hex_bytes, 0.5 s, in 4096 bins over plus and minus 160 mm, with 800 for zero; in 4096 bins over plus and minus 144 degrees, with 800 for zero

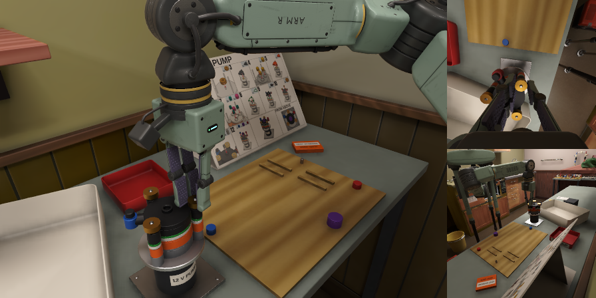R -50 278 374, 0 100 0, 76 0 -64, 21. Base. Camera 1237, -1 47 88, 100 2 0

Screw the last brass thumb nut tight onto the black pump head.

7FF7F27FD8007FEB46E4D800800800
